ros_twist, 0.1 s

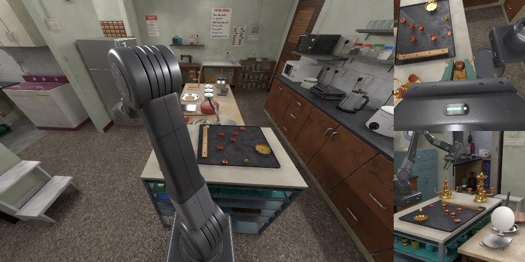R 417 168 272, -3 -67 -74, -100 5 -1, 24. Base. Camera -83 8 679, 79 6 -61, 7 -100 0

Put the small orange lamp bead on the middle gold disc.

twist: {linear: {x: -0.012, y: 0.086, z: -0.020}, angular: {x: 0.03, y: 0.00, z: 0.25}}
gripper: {position: 0.000}
cmd_vel: {linear: {x: 0.000, y: 0.000}, angular: {z: 0.00}}
